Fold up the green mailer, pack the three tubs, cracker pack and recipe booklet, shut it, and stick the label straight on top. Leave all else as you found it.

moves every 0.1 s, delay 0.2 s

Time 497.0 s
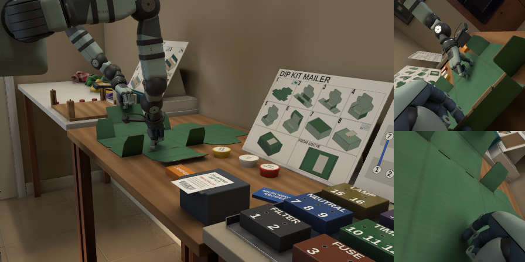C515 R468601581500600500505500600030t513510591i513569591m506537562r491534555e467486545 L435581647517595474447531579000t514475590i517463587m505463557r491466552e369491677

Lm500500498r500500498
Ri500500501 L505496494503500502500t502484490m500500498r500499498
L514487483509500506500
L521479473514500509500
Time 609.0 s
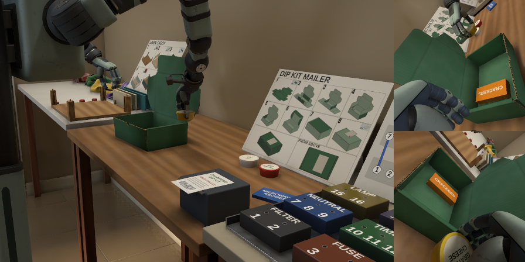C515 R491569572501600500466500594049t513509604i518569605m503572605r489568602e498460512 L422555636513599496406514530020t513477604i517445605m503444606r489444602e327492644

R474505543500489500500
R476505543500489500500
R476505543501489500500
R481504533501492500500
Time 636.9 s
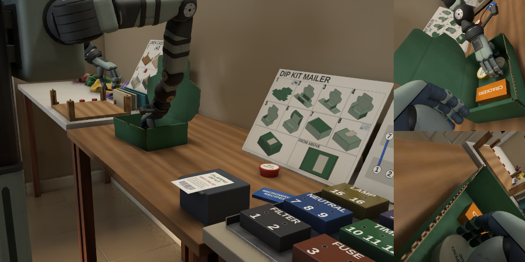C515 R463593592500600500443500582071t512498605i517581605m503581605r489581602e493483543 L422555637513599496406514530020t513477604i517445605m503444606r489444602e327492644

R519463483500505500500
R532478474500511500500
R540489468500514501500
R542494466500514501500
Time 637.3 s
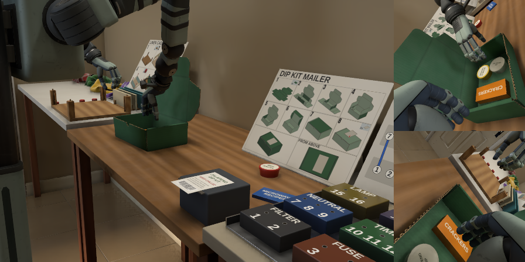C515 R466573589501600500446500584070t512498605i517581605m503581605r489581602e491465534 L422555637513599496406514530020t513477604i517445605m503444606r489444602e327492644

R541497466500513500500
R541497465499513499500
R540496466499512500500
R540496466500513500500
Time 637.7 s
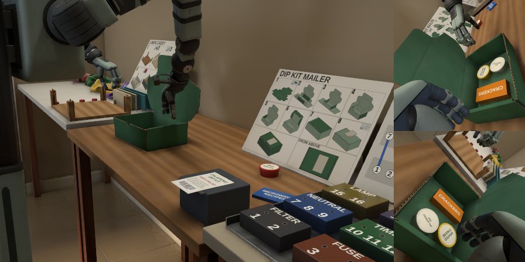C515 R484570575500600501464499593070t512498605i517581605m503581605r489581602e497461518 L423555636513599496406514530020t513477604i517445605m503444606r489444602e327492644

R541498466500513500500e506502464
R542498466500513500500
R541499465500513500500
R541500466500513499500
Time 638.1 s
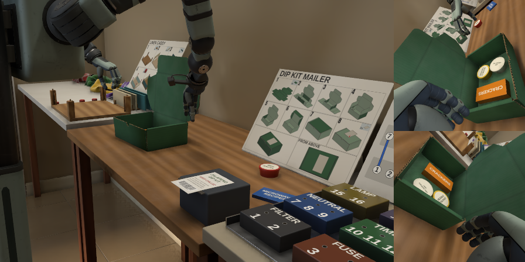C515 R501568561500600500482500598070t512498605i517581605m503581605r489581602e499460503 L422555637513599496406514530020t513477604i517445605m503444606r489444602e327492644

R541501466500513499500
R541501466500513500500
R541502466500513500500
R540503467500513500500
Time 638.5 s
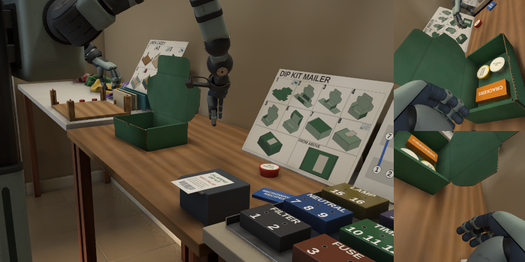C515 R518569547500600500501500600070t512498605i517581605m503581605r489581602e499462490 L422555636513599496406514530020t513477604i517445605m503444606r489444602e327492644

R540503467500513500500
R541503466500514500500
R540503466500514500500
R538507467500513500500
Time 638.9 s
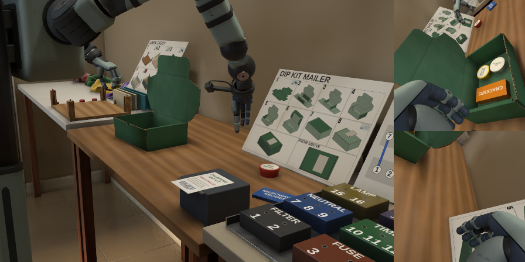C515 R536570533500600500520500598070t512498605i517581605m503581605r489581602e500466482 L422555636513599496406514530020t513477604i517445605m503444606r489444602e327492644

R530519475500510499500
R520531483500506499500
R509523492
R502508498500501500500
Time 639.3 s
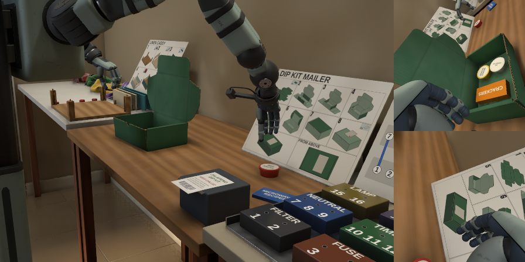C515 R551574520500600500538500593070t512498605i517581605m503581605r489581602e502474477 L422555636513599496406514530020t513477604i517445605m503444606r489444602e327492644

hold
hold
hold
hold
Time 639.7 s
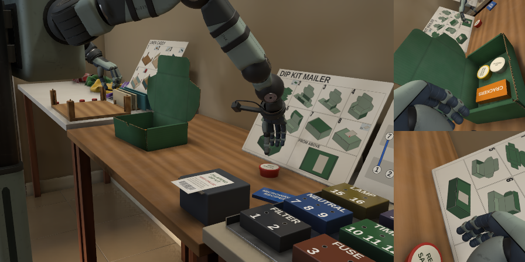C515 R554581518500600500540500592070t512498605i517581605m503581605r489581602e503480478 L423555636513599496406514530020t513477604i517445605m503444606r489444602e327492644

R498510500t500496500i500504500m500504500r501504500
R496520501
R497522501
R498519500r500501500
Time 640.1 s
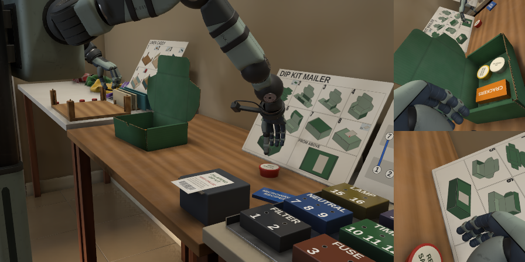C515 R554582518500600500540500592072t512497605i517582606m503581605r489582602e504481478 L422555636513599496406514530020t513477604i517445605m503444606r489444602e327492644

R499516500
R499515500
R499516499
R499515499
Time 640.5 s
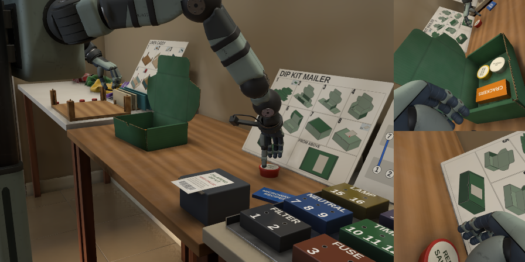C515 R553591519500600500540500592078t512494605i517585605m503584605r490585602e506488480 L423555636513599496406514530020t513477604i517445605m503444606r489444602e327492644

R499509500
hold
hold
hold
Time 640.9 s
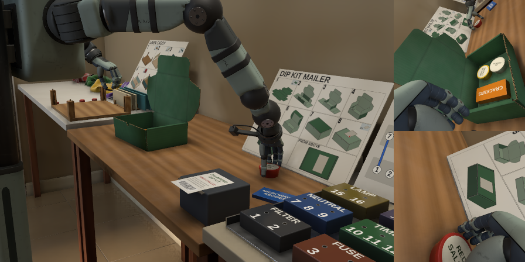C515 R553597519500600500540500592078t512494605i517585605m503584605r490585602e506493482 L423555636513599496406514530020t513477604i517445605m503444606r489444602e327492644

R499499499
Rt500501500i500499500m500499500r500499500
Rt500505500i500496500m500495500r500496500
Ri500496500
Rt500504500i500496500m500495500r500496500
Rt500504500i500496500m500495500r500496500
